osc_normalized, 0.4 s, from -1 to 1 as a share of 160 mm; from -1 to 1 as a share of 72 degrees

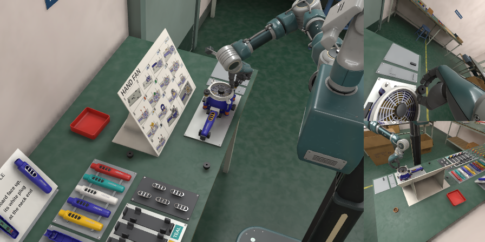R 376 -407 857, -2 -3 -100, -34 -94 3, 28, tips 15 25 124, 23 68 126, 6 68 126, -10 42 59, -21 39 53. Base. Camera 184 906 1963, 21 -66 -72, -94 -35 5

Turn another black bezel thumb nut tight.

[-0.002, -0.001, 0.015, 0.007, 0.008, 0.267, 0.41, 0.000, 0.000, 0.000, 0.000, -0.002, -0.006, 0.000, 0.000, 0.000, 0.001, 0.000, 0.016, -0.003, 0.000, 0.015, 0.000, 0.000, 0.000]
